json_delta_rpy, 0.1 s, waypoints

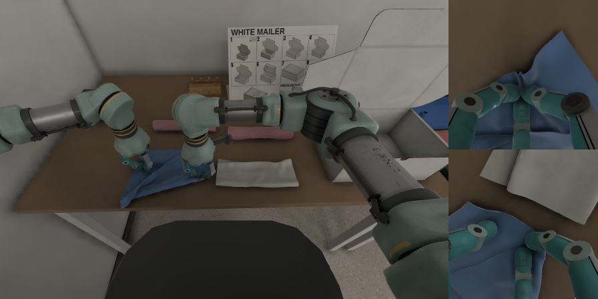R 444 72 15, 0 0 -100, -99 15 0, 25, tips 0 -39 147, 10 6 146, -9 5 146. L 474 261 15, 1 0 -100, 99 -15 1, 4, tips 0 7 146, 9 -7 146, -9 -7 146. Base. Head 0 50. Camera 102 2 534, 64 0 -77, 0 -100 0

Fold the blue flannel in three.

{"right": {"position": {"x": -0.1, "y": -0.8, "z": -2.3}, "rotation": {"roll": -0.3, "pitch": -0.2, "yaw": 0.0}, "grip": 0.14, "thumb": {"thumb_x": 0.0, "thumb_y": 8.3, "thumb_z": 2.5}, "index": {"index_x": 0.1, "index_y": 0.1, "index_z": 0.4}, "middle": {"middle_x": -1.3, "middle_y": 0.0, "middle_z": 0.9}}, "left": {"position": {"x": -1.4, "y": 0.2, "z": -3.1}, "rotation": {"roll": 0.0, "pitch": 0.3, "yaw": 0.0}, "grip": 0.00, "thumb": {"thumb_x": 0.0, "thumb_y": -6.9, "thumb_z": -3.9}, "index": {"index_x": 0.7, "index_y": 1.8, "index_z": 0.6}, "middle": {"middle_x": -1.4, "middle_y": 1.5, "middle_z": 0.5}}, "base": {"forward": -0.2, "left": 0.2, "turn_left": 0.0}, "head": {"pan": 0.2, "tilt": -0.1}}
